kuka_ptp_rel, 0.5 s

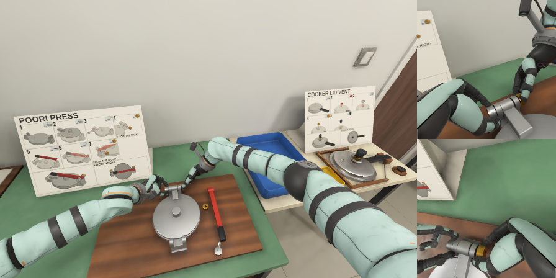R joints 67 30 -68 52 128 -68 75, 552 -34 44, -50 75 -43, 63 -2 -78, 10, tips 13 23 104, 14 54 105, 6 37 57. L joints 51 39 -64 91 37 -39 97, 549 31 46, 5 -59 -80, -100 4 -9, 11, tips 14 -23 104, 13 -55 105, 5 -37 58. Torso joints 269. Base. Head -13 33. Camera 133 -18 608, 75 -19 -63, -23 -97 2

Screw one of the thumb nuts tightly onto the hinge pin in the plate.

R: PTP_REL {A1 -10.92, A2 11.10, A3 0.36, A4 31.87, A5 -64.83, A6 35.68, A7 17.63}
R: GRIP(11.5)
R: SET_thumb({thumb_x -1.0, thumb_y -0.7, thumb_z 0.2})
R: SET_index({index_x -0.1, index_y 1.3, index_z 0.2})
R: SET_middle({middle_x 0.0, middle_y 0.0, middle_z 4.9})
L: PTP_REL {A1 16.62, A2 -7.90, A3 -6.44, A4 -29.54, A5 72.24, A6 -23.28, A7 -26.05}
L: GRIP(11.9)
L: SET_thumb({thumb_x -0.4, thumb_y -1.4, thumb_z 0.1})
L: SET_index({index_x -1.0, index_y -2.4, index_z 1.2})
L: SET_middle({middle_x 0.1, middle_y 0.1, middle_z 3.4})
